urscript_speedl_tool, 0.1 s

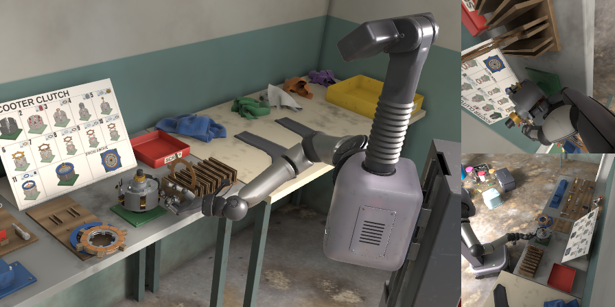R -100 826 1316, -84 -52 18, -51 86 10, 11, tips 13 23 105, 13 56 106, 5 36 62, -8 34 56. Base. Camera 919, 5 47 88, 100 -10 0

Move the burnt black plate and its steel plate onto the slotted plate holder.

speedl(in_tool([-0.006, 0.009, 0.012, -0.54, 0.02, 0.03]), a=5)
rq_move(215)
set_thumb([0.000, 0.000, 0.000])
set_index([0.000, 0.000, 0.000])
set_middle([0.000, 0.000, 0.000])
set_ring([0.000, 0.000, 0.000])
set_base([0.000, 0.000, 0.00])
